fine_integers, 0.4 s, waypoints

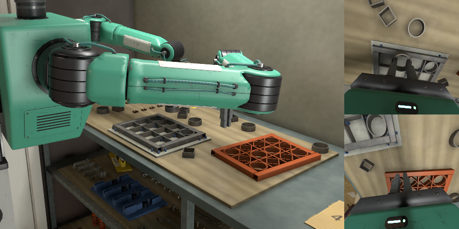R 618 -107 962, -1 0 -100, 99 13 -1, 9. L 570 154 957, 1 0 -100, 13 -99 0, 25. Base. Camera -190 -1064 1422, 50 80 -33, 85 -53 1
61804,-10668,96207,-20654,-23574,92,932,56975,15394,95730,-31329,-2025,-161,2468,0,0,0

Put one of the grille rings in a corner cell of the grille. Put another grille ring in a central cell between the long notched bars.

61768,-10666,96145,-20559,-23701,-16,966,49302,14023,94015,-31354,-2198,-137,2820,-5,-3,0
